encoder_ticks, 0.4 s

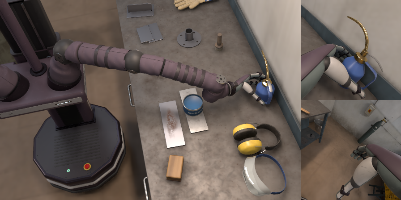R joints -40 -1 -14 107 140 -52 -141, 483 -68 1185, 0 0 -100, 100 0 0, 114, tips 15 -24 137, 21 109 141, 4 109 141, -13 110 136, -28 111 118. L joints 52 62 -34 33 111 -30 -7, 384 1034 933, 44 81 -39, 86 -50 -7, 113, tips 15 22 138, 21 -106 141, 4 -106 141, -13 -107 136, -28 -105 121. Torso joints 530. Camera 1244 515 2213, -59 1 -81, 17 98 -11
1591,2042,1887,3264,3636,1455,439,114,15,-24,137,21,109,141,4,109,141,-13,110,136,-28,111,118,2640,2751,1659,2421,3314,1703,1968,113,15,22,138,21,-106,141,4,-106,141,-13,-107,136,-28,-105,121,530

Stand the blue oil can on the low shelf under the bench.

1591,2041,1887,3265,3636,1455,439,114,15,-24,137,21,109,141,4,109,141,-13,110,136,-28,111,118,2639,2751,1659,2421,3314,1703,1968,100,15,14,140,21,-100,141,4,-99,141,-13,-99,136,-28,-102,120,530
